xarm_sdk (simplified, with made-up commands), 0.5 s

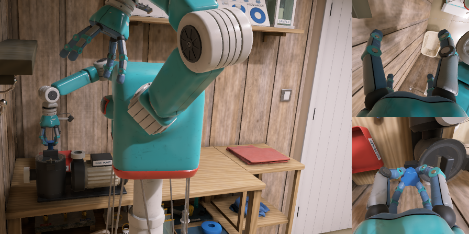R 380 -434 213, -2 1 -100, 68 73 -1, 29, tips 0 -21 123, 22 0 123, 0 22 122, -21 0 123. L 177 328 633, 40 14 -91, -43 -84 -32, 126, tips 0 73 123, 73 0 123, 0 -73 123, -73 0 123. Base. Camera 147 1075 709, -20 -95 -23, -98 19 6
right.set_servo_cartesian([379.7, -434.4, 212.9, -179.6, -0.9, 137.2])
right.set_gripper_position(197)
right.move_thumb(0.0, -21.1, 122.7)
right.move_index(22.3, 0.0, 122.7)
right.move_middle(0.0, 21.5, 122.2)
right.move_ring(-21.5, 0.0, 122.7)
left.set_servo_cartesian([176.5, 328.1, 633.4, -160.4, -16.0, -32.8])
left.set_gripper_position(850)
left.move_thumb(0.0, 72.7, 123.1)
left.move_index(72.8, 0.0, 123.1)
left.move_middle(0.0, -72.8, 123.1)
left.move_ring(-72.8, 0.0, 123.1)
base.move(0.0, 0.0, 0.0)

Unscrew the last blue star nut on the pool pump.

right.set_servo_cartesian([379.0, -433.6, 213.7, -180.3, -0.9, 201.2])
right.set_gripper_position(97)
right.move_thumb(0.0, -3.2, 113.7)
right.move_index(-4.2, -1.0, 108.2)
right.move_middle(0.0, -2.9, 108.7)
right.move_ring(5.0, -1.0, 108.2)
left.set_servo_cartesian([176.1, 328.6, 633.3, -160.4, -16.0, -32.8])
